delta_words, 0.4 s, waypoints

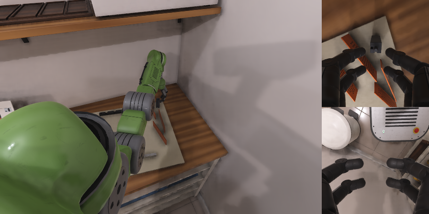R 237 831 -92, 0 100 0, -78 0 63, 34, tips 19 -25 130, 18 25 131, -18 25 131, -18 -25 130. L -22 616 670, 0 100 0, 99 0 -16, 32, tips 19 24 146, 18 -24 147, -18 -24 147, -18 24 146. Base. Head 39 46. Camera 1599, 0 72 70, 100 0 0

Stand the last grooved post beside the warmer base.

R right 0 tipaway 0t500500500i500500500m500500500r500500500 L down 32 tipaway 0t500500500i500500500m500501500r500500500 B500500500 E499500
